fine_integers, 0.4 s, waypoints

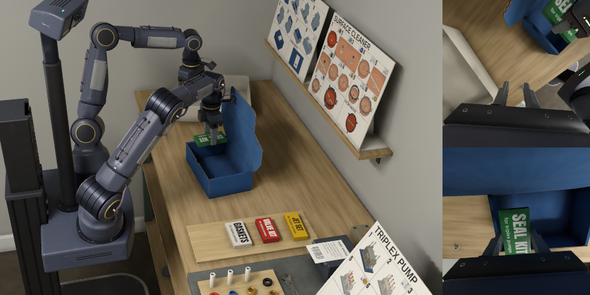R 489 100 984, 0 0 -100, 10 -100 0, 57. L 463 291 1061, 0 0 -100, -74 -67 0, 30. Base. Camera -1 -1622 2102, 25 80 -54, 96 -27 4
48911,10027,98422,-31371,-1531,18,5682,46312,29146,106074,28676,-12750,50,3048,0,0,0

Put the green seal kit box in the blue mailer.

49426,9975,94042,-31386,-1403,33,5467,46297,29103,106172,28679,-12751,48,3048,-10,-16,-1
